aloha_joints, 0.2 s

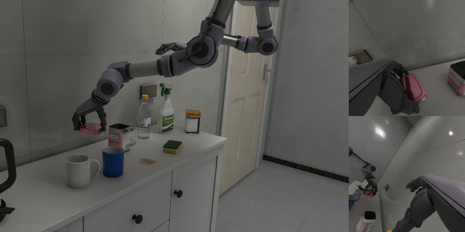R joints -22 25 124 86 -42 -55, 386 -159 385, 36 57 -74, 55 51 66, 96, tips 15 -12 123, 26 105 125, 5 106 125, -16 106 122, -40 102 103. L joints 10 12 67 37 -43 -15, 520 306 165, 0 -28 -96, -100 4 -2, 75, tips 15 -4 125, 25 -93 126, 5 -93 125, -15 -92 121, -36 -87 110. Torso joints 769. Base. Camera -93 1358 530, 27 -93 -25, -96 -29 6
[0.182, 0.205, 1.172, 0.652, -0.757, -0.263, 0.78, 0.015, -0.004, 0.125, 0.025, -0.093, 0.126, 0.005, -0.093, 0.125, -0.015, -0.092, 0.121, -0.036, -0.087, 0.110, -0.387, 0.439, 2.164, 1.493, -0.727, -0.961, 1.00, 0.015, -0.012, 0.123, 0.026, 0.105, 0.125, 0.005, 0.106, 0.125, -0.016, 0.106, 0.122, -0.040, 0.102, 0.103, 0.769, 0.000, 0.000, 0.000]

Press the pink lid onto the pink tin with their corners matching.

[0.181, 0.208, 1.173, 0.656, -0.757, -0.264, 0.62, 0.020, -0.060, 0.110, 0.023, -0.063, 0.124, 0.005, -0.074, 0.122, -0.014, -0.083, 0.122, -0.037, -0.089, 0.110, -0.386, 0.430, 2.164, 1.486, -0.732, -0.960, 1.00, 0.015, -0.012, 0.123, 0.025, 0.105, 0.125, 0.005, 0.106, 0.125, -0.016, 0.106, 0.122, -0.040, 0.102, 0.104, 0.769, -0.006, -0.033, -0.093]
